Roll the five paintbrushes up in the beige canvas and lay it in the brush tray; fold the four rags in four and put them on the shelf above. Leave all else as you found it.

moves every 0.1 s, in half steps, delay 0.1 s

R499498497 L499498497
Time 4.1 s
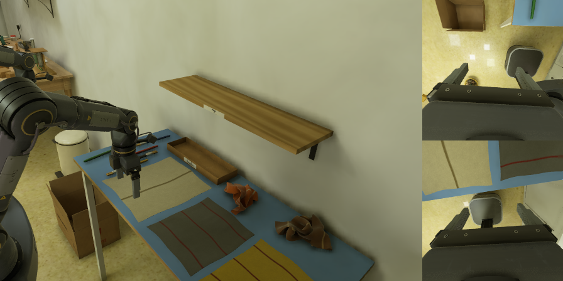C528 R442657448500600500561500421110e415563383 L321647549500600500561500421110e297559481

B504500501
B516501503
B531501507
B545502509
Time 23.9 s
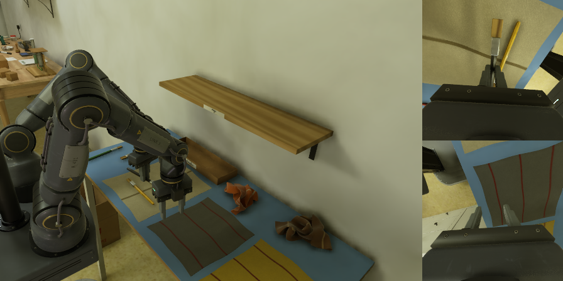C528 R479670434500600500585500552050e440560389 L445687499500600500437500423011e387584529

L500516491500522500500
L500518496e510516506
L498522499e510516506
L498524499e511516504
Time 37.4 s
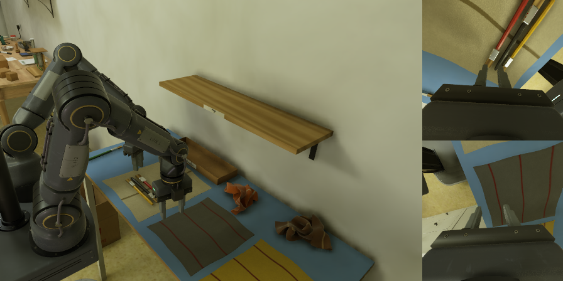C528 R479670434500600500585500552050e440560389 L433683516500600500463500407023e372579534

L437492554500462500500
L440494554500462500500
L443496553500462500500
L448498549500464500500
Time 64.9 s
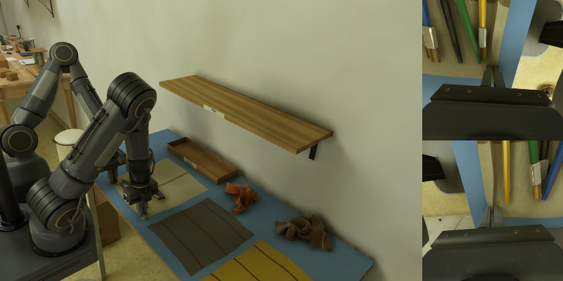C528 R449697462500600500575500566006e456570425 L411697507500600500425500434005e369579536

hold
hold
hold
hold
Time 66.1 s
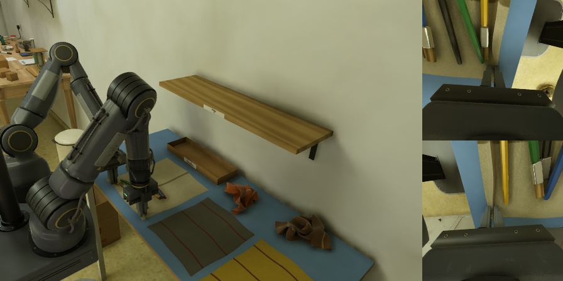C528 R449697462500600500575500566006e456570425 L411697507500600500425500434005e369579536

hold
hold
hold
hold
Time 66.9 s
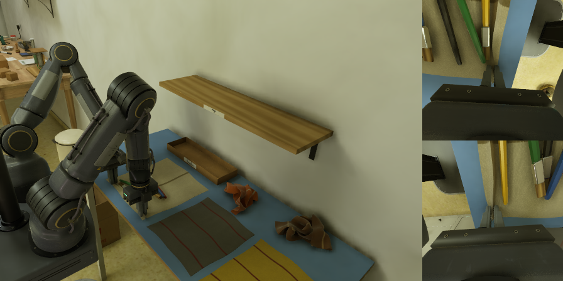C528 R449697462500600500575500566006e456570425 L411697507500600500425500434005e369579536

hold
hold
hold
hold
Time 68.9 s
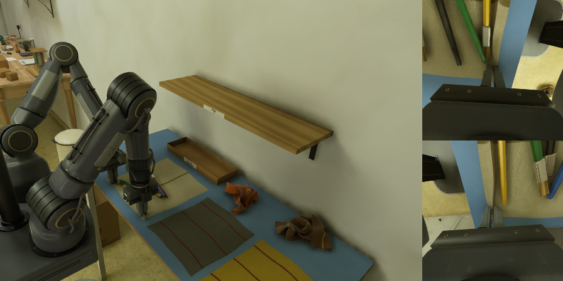C528 R449697462500600500575500566006e456570425 L411697507500600500425500434005e369579536

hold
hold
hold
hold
R501506498500500500508 L499504502500500500508
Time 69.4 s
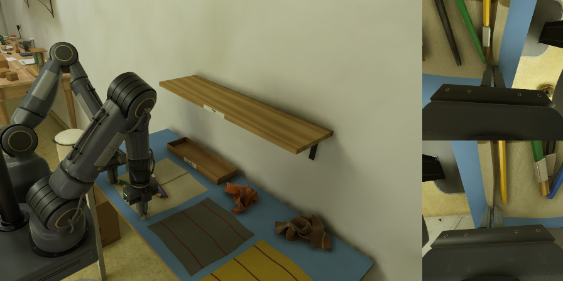C528 R449697462500600500575500566006e456570425 L411697507500600500425500434005e369579536

R501500498500500500513 L499500502500500500513
R499498497 L498496499
R497494498500500500519 L497494498501500498511
R495490497 L495490497
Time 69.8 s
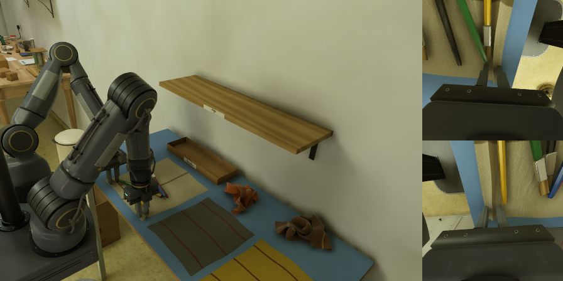C528 R449697462500600500575500566018e456570424 L411697507500600500425500434018e369579536

R495488497 L497488498e492498502
R498482499 L501482498
R503474504 L504474500
R507468508 L510468503
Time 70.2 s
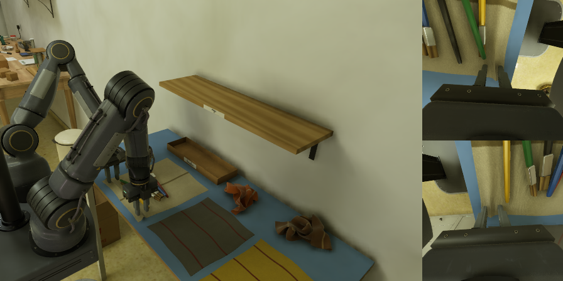C528 R449694462500600500575500566024e455569422 L411694507500600500425500434024e366578535

R511468513 L517466507
R517480523 L526480515
R522492531 L537492521
R533498544 L555500533
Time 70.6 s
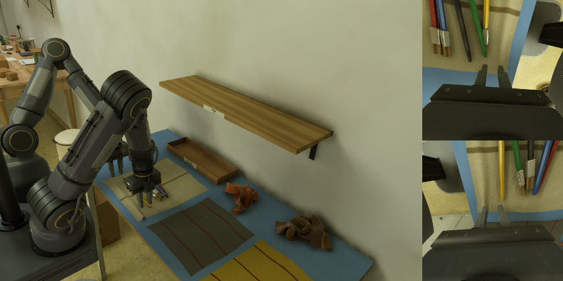C528 R452688466500600500575500566024e455567418 L415688509501600500425501434024e363576535

R541500553 L571500542
R549500564 L585500552
R551500568 L590500555
R554500572 L593500559e549552518
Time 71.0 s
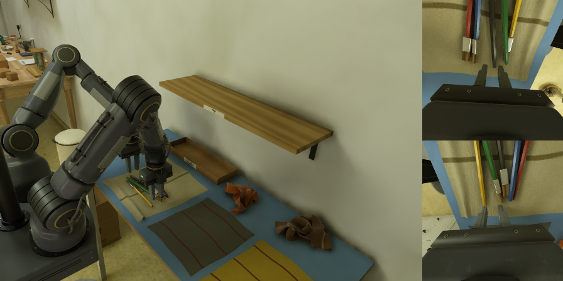C528 R460688476500600500575501566024e459572423 L429688517500600500425500434024e370582538

R551500568 L589500554e548552516
R543500558 L577500548
R536500546 L562500537
R524506532 L541504525
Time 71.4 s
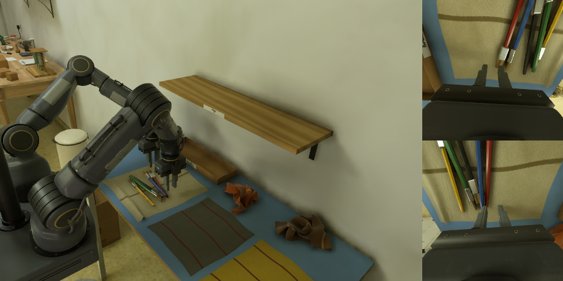C528 R472689492499600500575501566024e464579431 L449689530500600500425500434024e380592541

R515514522 L526514515
R509528512 L516530509
R505540507 L510540506
R503534504 L503532502
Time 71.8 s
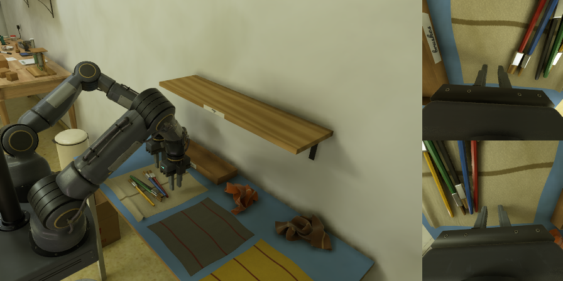C528 R475692496500600500575500566024e466584436 L455692533500600500425500434024e385598541

R498518499 L499518497
R494504494 L491506492
R489500491 L483500486
R485498487 L477498480
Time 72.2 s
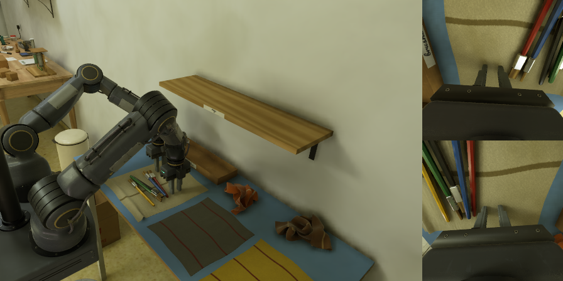C528 R475697496500600500575500566024e467586438 L454697533500600500425500434024e387600542

R481500485 L473498475
R479500481 L467498470
R479498481 L465498469
R477498480 L463500468
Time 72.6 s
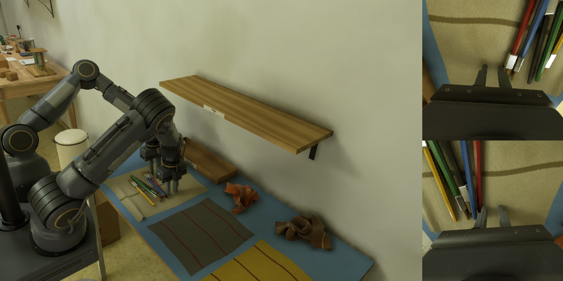C528 R471697493500600500575500566024e466584437 L448697528501600500425501434024e384596541

R477498480 L465498469e487488499
R477498480 L465498469e488490500
R479498481 L467498470
R484500484 L473500475
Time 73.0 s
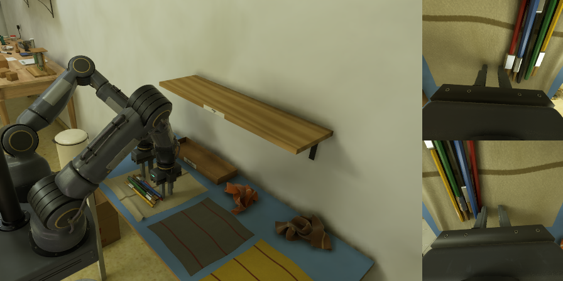C528 R466697489500600500575500566024e464581435 L441697521501600500425501434024e381592540

R487500486 L477500480
R491498492 L485498487
R493494496 L491494492
R497480498 L497478498
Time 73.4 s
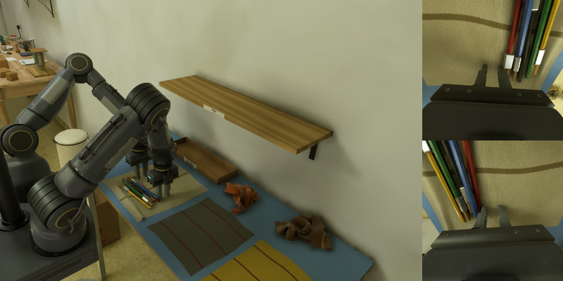C528 R464697487500600500575500566024e463580434 L437697518501600500425501434024e379590540

R501464498 L500464500
R503462499 L499462502
R502470497 L496470503
R496484486 L488484498
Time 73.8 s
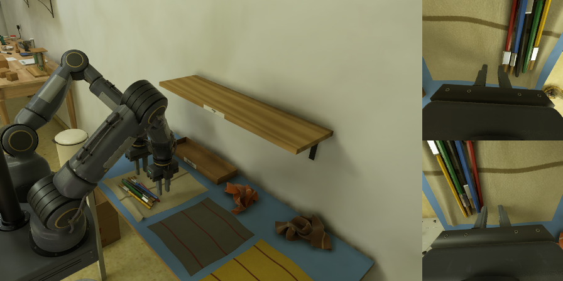C528 R465691487500600500575500566024e462577431 L437691518501600500425501434024e377587539

R488494477 L475494491
R478500462 L460500485
R468500450 L446500479
R458502435 L430502470
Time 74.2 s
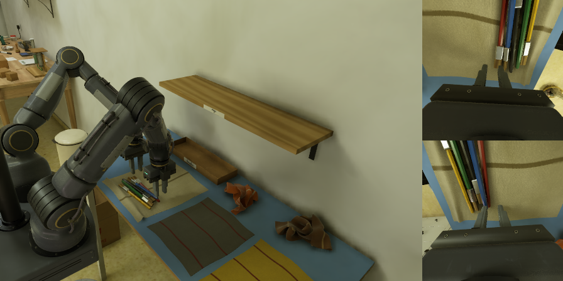C528 R462689481500600500575500566024e460574428 L431689516501600500425501434024e373584538

R453502425 L418504466
R445504414 L408506460e460474489
R443506413 L408506460
R462504444 L440502473
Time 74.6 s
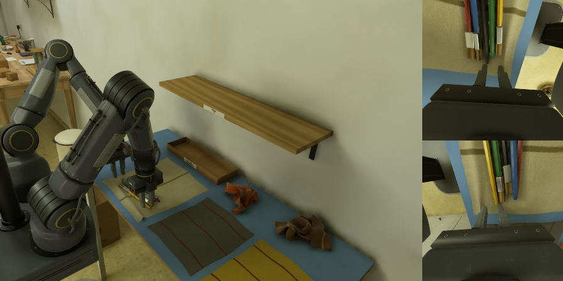C528 R451690465500600500575500566024e455568420 L414690509501600500425501434024e365577535

R485500478 L476500489
hold
hold
R498514499 L495514497
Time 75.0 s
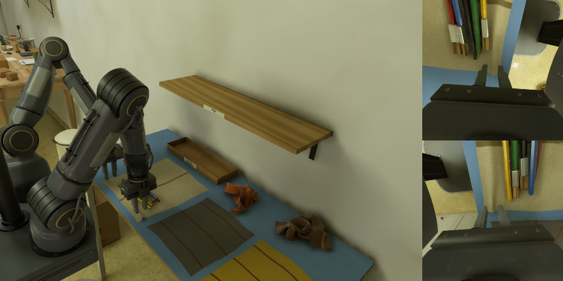C528 R448690460500600500575500566024e453566417 L409691506501600500425501434024e362575534

R497528498 L491528495
R497530498 L491530495
R497526498 L492524493
R497518498 L494518494
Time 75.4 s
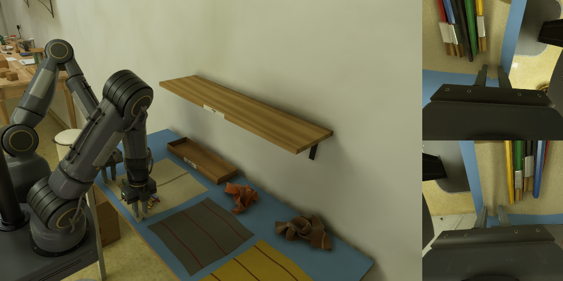C528 R448696460500600500575500566024e454568422 L407696506500600500425500434024e365577535

R499510497 L497510498
L497504501
R500504500500500500490 L498504499500498500490
R502504501500500500490 L499504502500498500490
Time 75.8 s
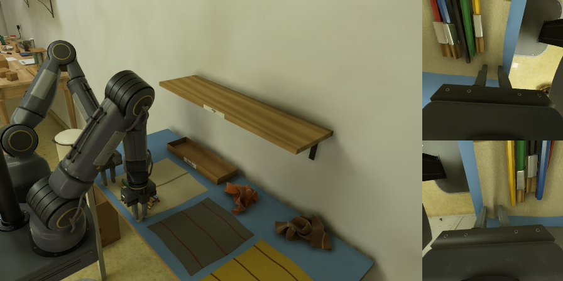C528 R448697460500600500575500566024e455569424 L407697505501600500425500434024e367578535

R503504502500500500490 L503504504500500500490
R505504503500500500491 L504504505
R506504506500500500493 L506504506
R506504506500500500493 L506504506500500500492
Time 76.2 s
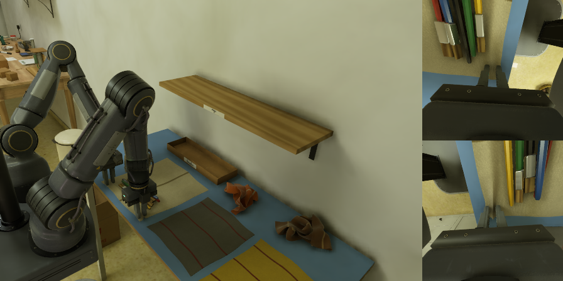C528 R448697460500600500575500566014e455569425 L407697506500600500425500434015e367578535

R505504503500500500494 L506504506500500500493
R502504501500500500495
hold
hold
hold
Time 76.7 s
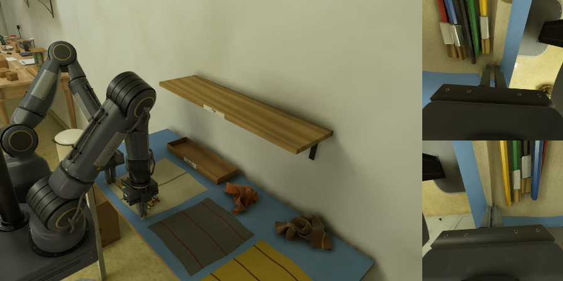C528 R449697461500600500575500566004e456570425 L408697507500600500425500434009e368579536

L499504502502500501495
L499504502502500501495
L499504502501500498495
hold
hold
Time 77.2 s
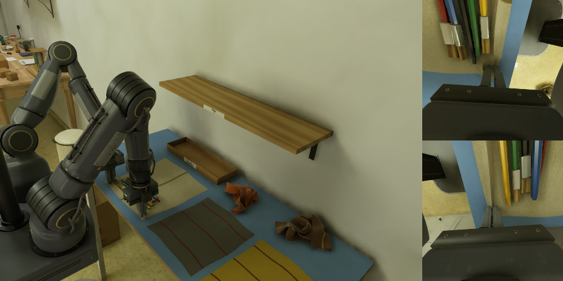C528 R449697461500600500575500566002e456570425 L409697507500600500425500434004e368579536

hold
hold
hold
hold
R499504497
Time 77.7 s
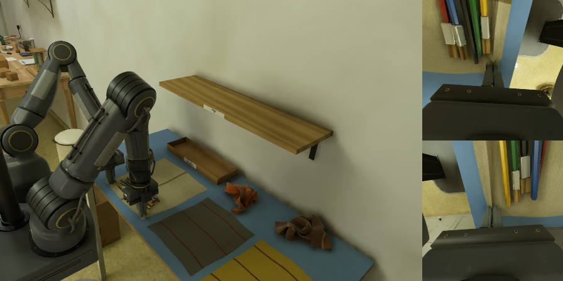C528 R449697461500600500575500566002e456570425 L409697507501600500425501434002e368579536

hold
R499498497499500502500 L497498501499500502500
R499490497498500503500 L500490500497500505500
R499482497495500504500 L500482500496500507500
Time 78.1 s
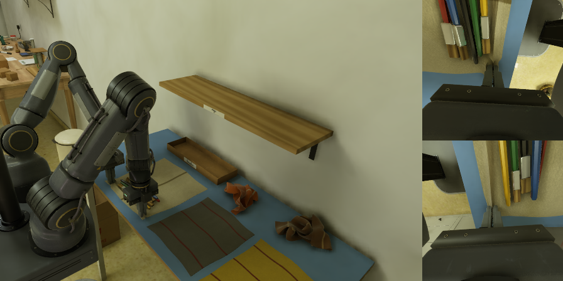C528 R449697461500600500575500566002e456570424 L408697507501600500425500434002e367579536

R497478498494500506500 L500478500495500504500
R500480500493500508500 L501480503494500506500
R503480502490500510500 L504480505491500511500
R506478506489500512500 L508478507489500515500
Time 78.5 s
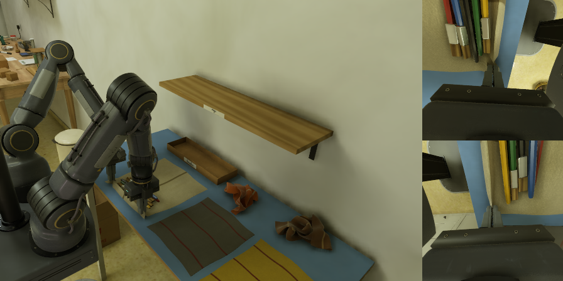C528 R449694461496600497575505566002e457570420 L409694507497600497425495434002e365578537

R509478508488500514500 L509478509488500514500
R511480509488500514500 L510480510489500512500
R512482511489500512500 L512482511489500512500
R514484512488500514500 L514482512488500514500
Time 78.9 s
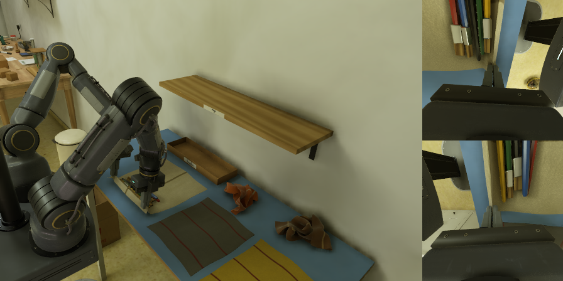C528 R451689463487598489574518565002e460572419 L411689509487599489426483435002e364581540

R517484514487500515500 L515484513487500515500
R520484518486500517500 L520484518486500517500
R521486519486500517500 L521486519486500517500
R521488519485500515500 L521488519486500517500
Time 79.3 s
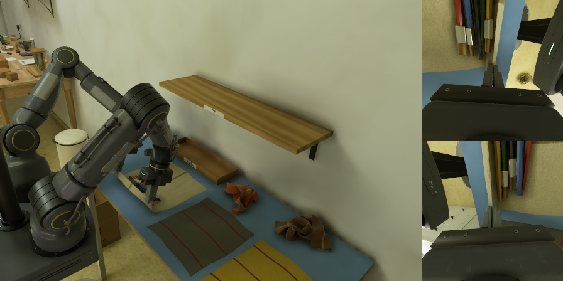C528 R455686467475594478570533563002e465576422 L415685512475594478429467438002e367586543

R522492517485500515500 L521492519487500515500
R521498519485500515500 L520498521487500515500
R522504517487500515500 L520504518487500515500
R520508518488500514500 L520508518488500514500
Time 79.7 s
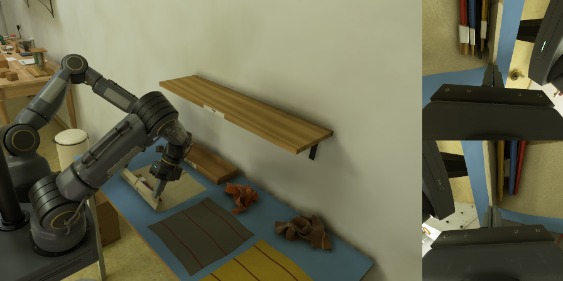C528 R460684471464588468566548558002e469584429 L420684517464588468434452442002e373593546

R521510516488500514500 L520510518488500514500
R519512515488500514500 L516512516488500514500
R517514514488500514500 L516516516489500515500
R514516512489500512500 L514516512490502513500
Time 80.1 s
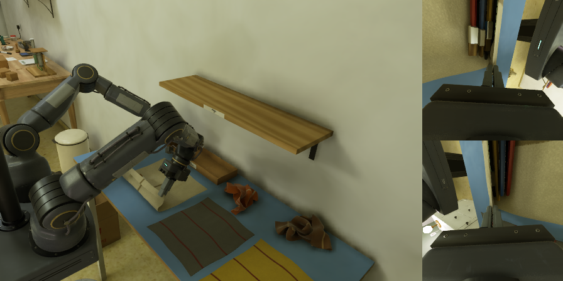C528 R465686475455580461560560553002e474593436 L424686521456580460440440447002e381603547

R513516510491500509500 L512516511491500511500
R511516509492500509500 L509516509492500509500
R508516507493500508500 L508516507493500508500
R505514503494500506500 L504512505495500504500
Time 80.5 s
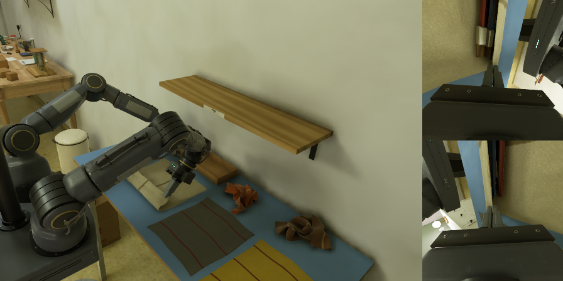C528 R468689478449573455555568549002e476603442 L427689523449573455445432451002e387611547

hold
L498500499
hold
hold
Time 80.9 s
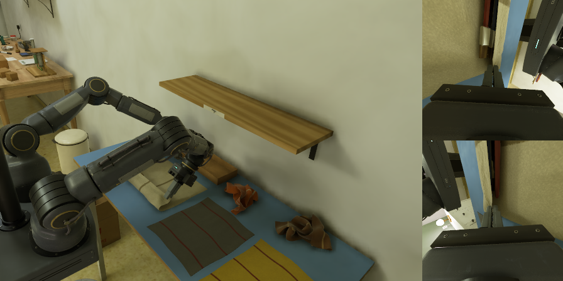C528 R468691478447571454553571547002e476606444 L428691524447571453447430453002e389614547

R494494494500500500512 L493494496500500500512
R490490490500500500526 L489490491500500500526
R490490490 L489490491
R494492494 L494492494
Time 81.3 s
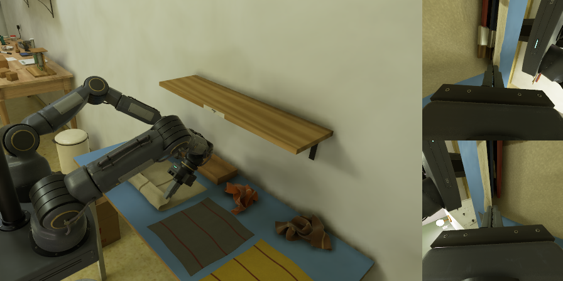C528 R468690477447571454553571547002e476605443 L427690523447571453447429453002e388613547

R497496501504500493500 L498496499505502496500
R503498504509500489500 L503498502510502490500
R509498508511500488500 L509498508512500486500
R515498513512500486500 L515498513512500486500
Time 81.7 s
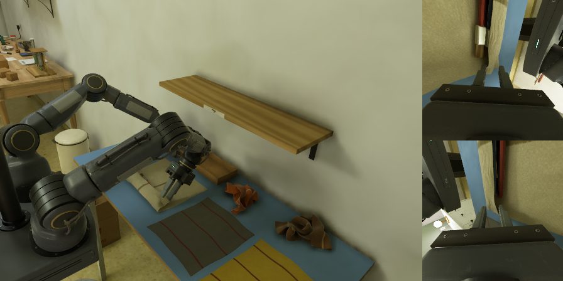C528 R467690477450574456556567549028e476602442 L427690523450574456444433451028e386610547

R520500518512500486500 L520500518512500486500
R521500519512500486500 L521500519511500488500e497498501
R525500521512500486500 L523500520511500485500
R524500523512500486500e502500497 L524502523512500486500
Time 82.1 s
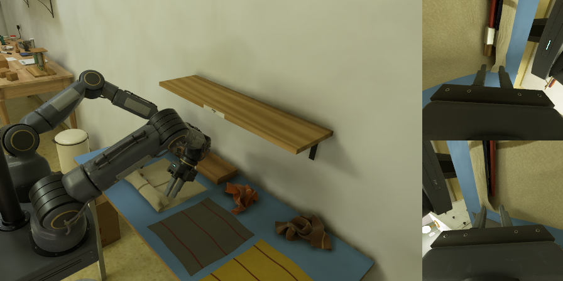C528 R471690481457582463562557554028e475599440 L431690527457582463438443446028e385608547

R526502524514500483500 L526502524514500483500
R529502526518500480500 L530502524518500480500
R530502528519498479500 L532502525519500479500
R533504530519500479500 L535504527519500479500
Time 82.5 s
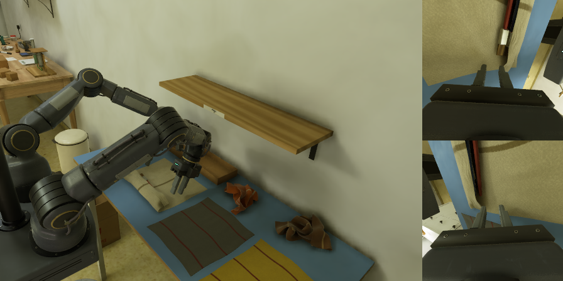C528 R477690486467590472568543560028e474597439 L437690532468590472432457440028e384605546

R538506535519500479500 L539504533519498479500
R540506539519500479500 L542506535519498479500
R545506542520500477500 L548506536520500477500
R547506543519500479500 L548506536519500479500
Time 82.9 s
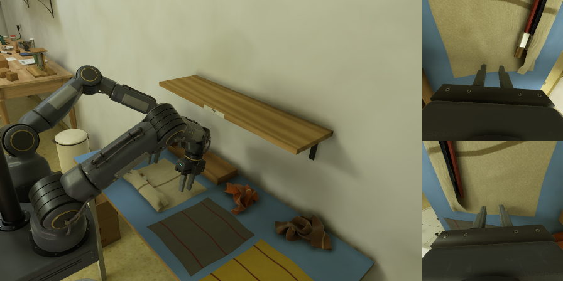C528 R486692494482597485573523565028e473595439 L446692539483597485427477435028e384603545

R550508546519500479500 L552508538519500479500
R546508544518500480500 L549510539518500480500
R530504528512500486500 L532504525512500486500
hold
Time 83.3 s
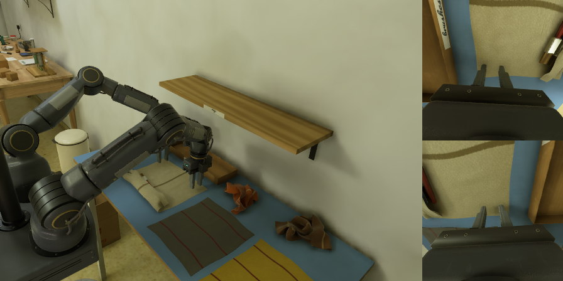C528 R496694503497600498575504566028e473596441 L457694547497600498425497434028e386603544

R498498499 L498498499
L498498499
hold
R498500499 L499500497
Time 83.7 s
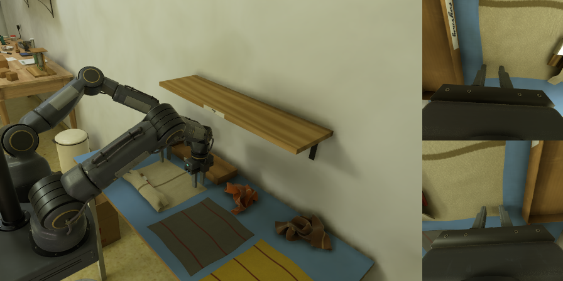C528 R497694505500600500575500566028e473596441 L458694548500600500425500434028e387603543

R498510499 L497510498
R500520500 L497520498
R500520500 L498520499
R498512499 L499514497
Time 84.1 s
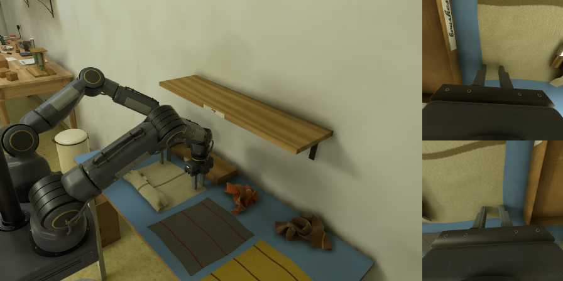C528 R498697505500600500575500566028e473597442 L458696548500600500425500434028e387604544

R499506497 L497506498
R497504496500500500490 L497504498500500500490
R496504495 L495504497
R494504494500500500490 L492504493500500500490
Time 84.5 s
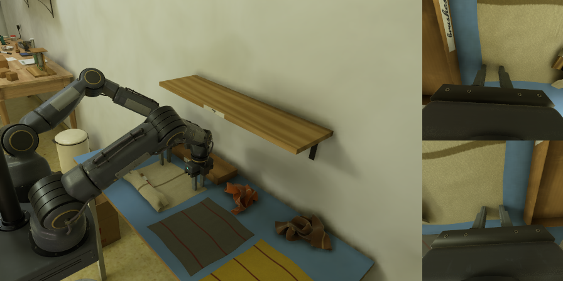C528 R498697505500600500575500566028e473598442 L458697548500600500425500434028e387604544

R491504491500500500490 L491504492500500500490
R490504490500500500491 L489504491499500502491
R490504490499500502491 L489504491499500502491
R491504491499500502494 L491504492500500500491
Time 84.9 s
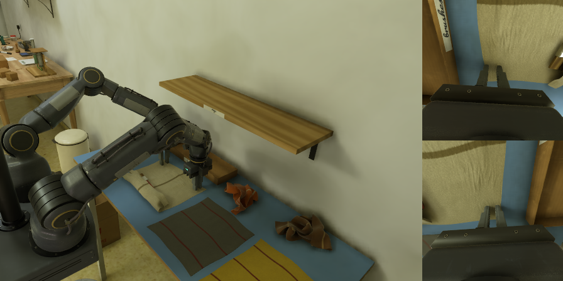C528 R496697504500600501575499566009e473597441 L457697547500600500425500434011e387604544

R494504494498500499495 L493504496500500500495
R496504495
R496504495499500502500
hold
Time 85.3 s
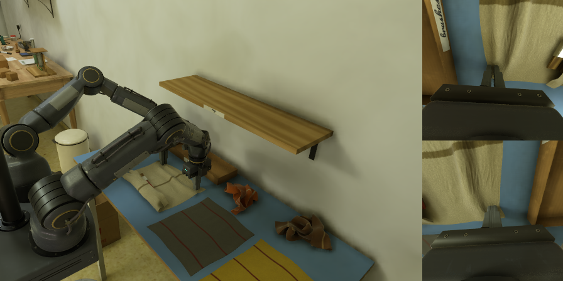C528 R496697503501600500575499566000e473596441 L456697546501600500425501434000e386603544

hold
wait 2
R497494496 L496494500e497506505
R497486496500500500522 L496484500499500502522
R495480497 L495480497
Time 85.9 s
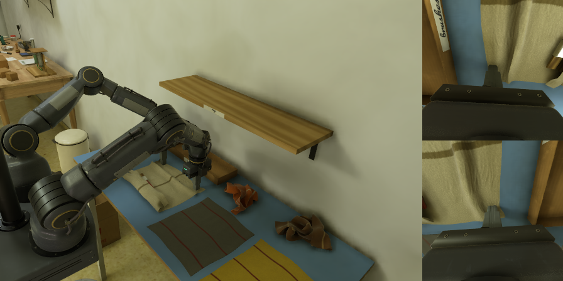C528 R496697503500600500575500566000e473596441 L456697546500600500425500434000e386603544

R493482496500500500540 L494482494500500500540
R494486494500500500540 L492488493500500500540
R494492494500500500540 L494492494500500500540
R496496495500500500532 L496494495500500500536
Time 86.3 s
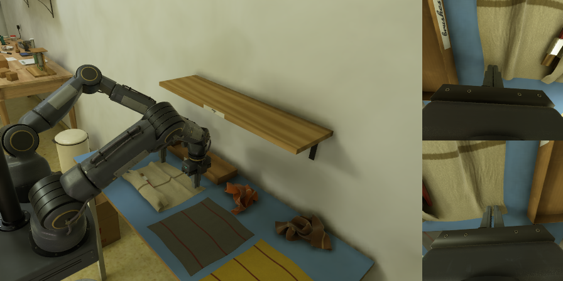C528 R495694503500600500575500566005e472594439 L455694546500600500425500434000e384601544

R497498498
hold
hold
R500512500 L495512497
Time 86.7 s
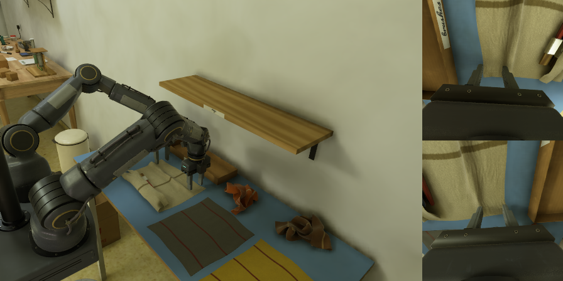C528 R494694502500600500575500566044e472593439 L455693545500600500425500434044e384601544

R502522501500500500496 L494524494501500498496
R503524502 L494524494
R502514501 L495514497
R500506500 L497506498500500500505
